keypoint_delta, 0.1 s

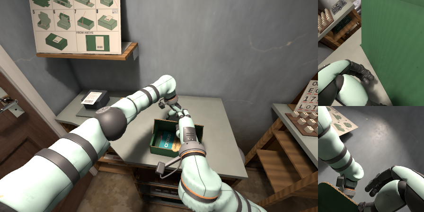R 59 329 292, -10 59 80, 13 -79 60, 22, tips 13 22 105, 17 56 105, 3 56 105. L 64 496 438, -29 95 -7, -96 -28 8, 52, tips 13 -7 105, 18 -72 105, 3 -72 105. Base. Head 8 34. Camera 1368, -1 66 75, 100 2 0

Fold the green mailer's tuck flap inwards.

R501520509501493506500500499t500500500 L500505496492495494500500493t499500500i500500500m500500500
